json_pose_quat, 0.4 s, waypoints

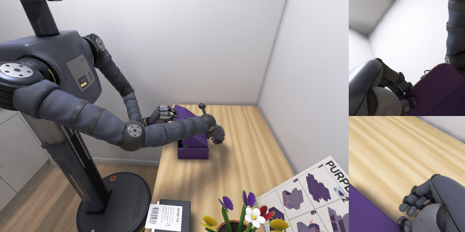R 652 35 63, -26 37 -89, 94 30 -16, 6, tips 14 39 123, 21 60 125, 4 61 125, -13 61 122, -27 63 110. L 473 44 189, 100 4 -7, -8 13 -99, 0, tips 17 -43 123, 23 -55 126, 4 -54 125, -12 -53 122, -27 -51 109. Base. Camera 511 -621 660, -5 82 -57, 100 3 -4
{"right": {"position": [0.652, 0.035, 0.063], "rotation": [0.225, -0.589, -0.773, -0.070], "gripper": 0.006, "thumb": [0.014, 0.039, 0.123], "index": [0.021, 0.060, 0.125], "middle": [0.004, 0.061, 0.125], "ring": [-0.013, 0.061, 0.122], "little": [-0.027, 0.063, 0.110]}, "left": {"position": [0.473, 0.044, 0.189], "rotation": [0.523, -0.492, 0.542, -0.437], "gripper": 0.000, "thumb": [0.017, -0.043, 0.123], "index": [0.023, -0.055, 0.126], "middle": [0.004, -0.054, 0.125], "ring": [-0.012, -0.053, 0.122], "little": [-0.027, -0.051, 0.109]}, "base": [0.000, 0.000, 0.000]}

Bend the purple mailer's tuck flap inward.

{"right": {"position": [0.651, 0.036, 0.060], "rotation": [0.226, -0.588, -0.773, -0.070], "gripper": 0.020, "thumb": [0.015, 0.025, 0.125], "index": [0.021, 0.061, 0.125]}, "left": {"position": [0.490, 0.046, 0.164], "rotation": [0.526, -0.489, 0.540, -0.440], "thumb": [0.016, -0.042, 0.123], "index": [0.023, -0.056, 0.125], "middle": [0.004, -0.055, 0.125], "ring": [-0.012, -0.054, 0.123], "little": [-0.027, -0.051, 0.108]}, "base": [0.000, 0.000, -0.001]}
